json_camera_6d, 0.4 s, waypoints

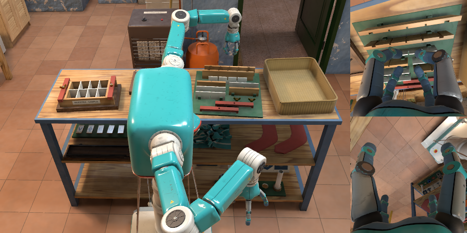R 238 299 1213, 4 76 65, 0 -65 76, 126, tips 0 -73 123, 72 0 123, 0 72 123, -72 0 123. L 316 -369 2006, 3 76 65, 87 -34 36, 34, tips 0 24 123, 24 0 123, 0 -24 123, -23 0 123. Base. Camera 1240, -4 -76 -65
{"right": {"position": [0.238, 0.299, 1.213], "rotation": [-0.999, 0.025, 0.026, 0.003, -0.654, 0.756], "gripper": 0.126, "thumb": [0.000, -0.073, 0.123], "index": [0.072, 0.000, 0.123], "middle": [0.000, 0.072, 0.123], "ring": [-0.072, 0.000, 0.123]}, "left": {"position": [0.316, -0.369, 2.006], "rotation": [-0.494, -0.557, 0.668, 0.869, -0.341, 0.358], "gripper": 0.034, "thumb": [0.000, 0.024, 0.123], "index": [0.024, 0.000, 0.123], "middle": [0.000, -0.024, 0.123], "ring": [-0.023, 0.000, 0.123]}, "base": [0.000, 0.000, 0.000]}

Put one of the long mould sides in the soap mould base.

{"right": {"position": [0.238, 0.299, 1.213], "rotation": [-0.999, 0.025, 0.026, 0.003, -0.654, 0.757], "gripper": 0.126, "thumb": [0.000, -0.073, 0.123], "index": [0.072, 0.000, 0.123], "middle": [0.000, 0.072, 0.123], "ring": [-0.072, 0.000, 0.123]}, "left": {"position": [0.320, -0.365, 2.068], "rotation": [-0.606, -0.508, 0.612, 0.795, -0.419, 0.439], "gripper": 0.034, "thumb": [0.000, 0.023, 0.123], "index": [0.024, 0.000, 0.123], "middle": [0.000, -0.024, 0.123], "ring": [-0.024, 0.000, 0.123]}, "base": [0.000, 0.000, 0.001]}
